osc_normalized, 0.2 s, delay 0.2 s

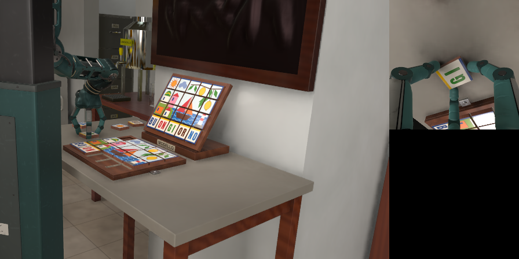R 296 -4 818, 0 0 -100, -2 -100 0, 59, tips 0 -38 153, 31 18 152, -34 20 153. Base. Camera -957 -653 1195, 95 19 -24, 21 -97 6

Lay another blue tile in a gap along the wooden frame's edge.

[0.000, 0.000, 0.000, 0.000, 0.000, 0.000, 0.46, 0.000, 0.030, -0.007, -0.041, -0.018, -0.013, 0.036, -0.021, -0.013, 0.000, 0.000, 0.000]
